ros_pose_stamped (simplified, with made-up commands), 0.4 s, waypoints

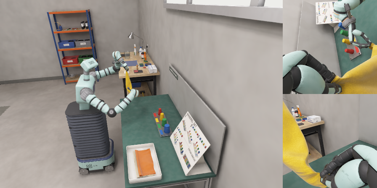R 527 -97 217, -47 63 -62, 80 60 1, 0, tips 14 38 102, 19 44 105, 3 46 105. L 490 65 439, 32 20 -92, -53 85 0, 0, tips 13 -32 105, 18 -42 105, 3 -42 107. Base. Camera 452 -1915 1131, 8 89 -45, 99 -12 -4
right_pose: {position: {x: 0.5265, y: -0.0974, z: 0.2166}, orientation: {x: -0.400, y: -0.807, z: -0.196, w: 0.388}}
right_gripper: {position: 0.0000}
right_thumb: {thumb_x: 0.0137, thumb_y: 0.0378, thumb_z: 0.1024}
right_index: {index_x: 0.0187, index_y: 0.0438, index_z: 0.1046}
right_middle: {middle_x: 0.0030, middle_y: 0.0455, middle_z: 0.1049}
left_pose: {position: {x: 0.4901, y: 0.0647, z: 0.4391}, orientation: {x: -0.272, y: 0.942, z: 0.054, w: 0.187}}
left_gripper: {position: 0.0000}
left_thumb: {thumb_x: 0.0130, thumb_y: -0.0316, thumb_z: 0.1053}
left_index: {index_x: 0.0179, index_y: -0.0416, index_z: 0.1053}
left_middle: {middle_x: 0.0033, middle_y: -0.0423, middle_z: 0.1066}
base: {forward: 0.0000, left: 0.0000, turn_left: 0.000}

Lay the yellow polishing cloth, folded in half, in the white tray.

right_pose: {position: {x: 0.5262, y: -0.0969, z: 0.2168}, orientation: {x: -0.400, y: -0.809, z: -0.193, w: 0.384}}
right_gripper: {position: 0.0304}
right_thumb: {thumb_x: 0.0127, thumb_y: 0.0150, thumb_z: 0.1045}
right_index: {index_x: 0.0191, index_y: 0.0631, index_z: 0.1052}
right_middle: {middle_x: 0.0033, middle_y: 0.0624, middle_z: 0.1050}
left_pose: {position: {x: 0.4900, y: 0.0647, z: 0.4395}, orientation: {x: -0.272, y: 0.942, z: 0.054, w: 0.187}}
left_thumb: {thumb_x: 0.0132, thumb_y: -0.0446, thumb_z: 0.1011}
left_index: {index_x: 0.0169, index_y: -0.0343, index_z: 0.1024}
left_middle: {middle_x: 0.0037, middle_y: -0.0367, middle_z: 0.1038}
base: {forward: 0.0000, left: -0.0001, turn_left: 0.000}
